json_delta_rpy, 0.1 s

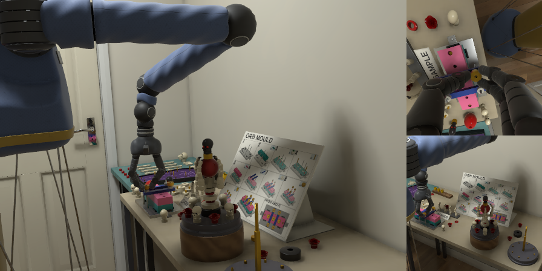R 425 54 104, -4 1 -100, -95 31 4, 13, tips 0 -18 176, 15 17 177, -15 17 177. Base. Camera 53 -1442 505, 37 92 -15, 92 -38 -5

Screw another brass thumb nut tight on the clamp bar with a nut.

{"arm": {"position": {"x": -0.5, "y": -0.7, "z": -0.3}, "rotation": {"roll": -0.3, "pitch": 0.1, "yaw": -10.4}, "grip": 0.00}}
